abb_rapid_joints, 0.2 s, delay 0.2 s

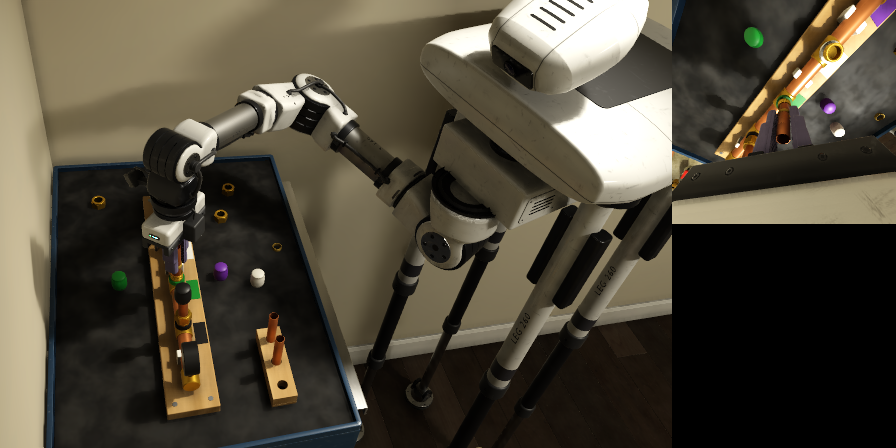R joints 75 104 -76 100 -73 101 -96, 686 -187 100, -1 0 -100, -82 -57 0, 17. Torso joints 627. Base. Camera 974 502 923, -49 -54 -69, -82 55 15
MoveAbsJ [75.1,104.3,-75.8,100.2,-72.7,101.2,-96.4], vmax, fine, tool0;
g_MoveTo 17.3;
Set_torso [627.0];
Set_base [0.0,0.0,0.0];

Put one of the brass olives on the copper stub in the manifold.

MoveAbsJ [75.6,102.9,-77.1,101.9,-74.4,99.5,-96.0], vmax, fine, tool0;
g_MoveTo 43.3;
